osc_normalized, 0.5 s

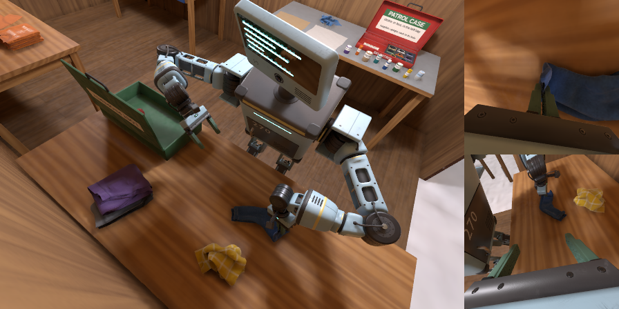R 326 -179 249, -1 77 -64, 100 -1 -3, 91. L 381 255 38, 11 37 -92, -28 -88 -39, 5. Base. Camera 785 160 941, -53 -26 -81, -57 81 11

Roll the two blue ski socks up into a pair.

[0.000, 0.000, 0.000, 0.000, 0.000, 0.000, -0.66, -0.017, -0.063, -0.025, 0.367, -0.108, -0.001, 1.00, 0.000, 0.000, 0.000]
